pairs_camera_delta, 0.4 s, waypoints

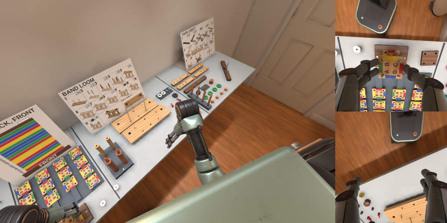R 70 134 716, 0 60 80, -92 30 -23, 126, tips 0 -75 146, 12 74 147, -12 74 147. L -388 422 561, 0 60 80, -71 56 -42, 50, tips 0 34 146, 12 -34 146, -12 -34 146. Base. Camera 787, 0 -60 -80

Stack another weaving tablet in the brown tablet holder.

R: position x=+0 y=+0 z=+0 | L: position x=+0 y=+27 z=+36 grip=-15 thumb thumb_x=+0 thumb_y=-5 thumb_z=-1 index index_x=+0 index_y=+4 index_z=-1 middle middle_x=+0 middle_y=+4 middle_z=-1 | base forward=+0 left=+0 turn_left=+0.0
